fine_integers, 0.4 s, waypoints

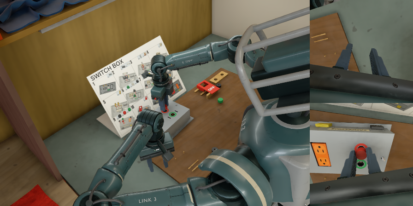R 575 -56 103, 0 0 -100, 34 -94 0, 22. L 340 199 142, 0 0 -100, 46 89 0, 39. Base. Camera -182 577 957, 61 -47 -64, -68 -72 -12
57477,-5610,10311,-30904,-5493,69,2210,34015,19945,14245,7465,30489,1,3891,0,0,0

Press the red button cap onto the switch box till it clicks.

57381,-5593,9457,-31015,-5377,96,1234,34016,19942,14242,7464,30491,2,3891,-9,10,3
